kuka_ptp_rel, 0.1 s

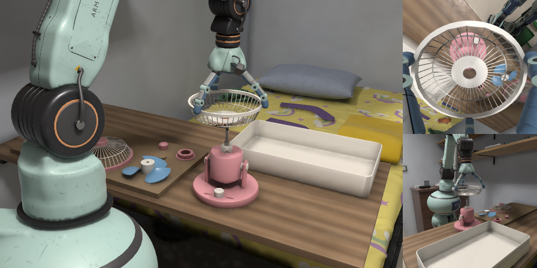R joints 39 16 108 6 52 -122, 350 -276 256, 0 1 -100, 18 98 1, 142, tips 0 -101 134, 87 49 135, -86 49 135. Torso joints 291. Base. Camera -675 -297 628, 91 7 -41, 8 -100 0

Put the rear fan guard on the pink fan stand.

PTP_REL {A1 0.20, A2 0.94, A3 0.73, A4 0.53, A5 -1.80, A6 -0.92}
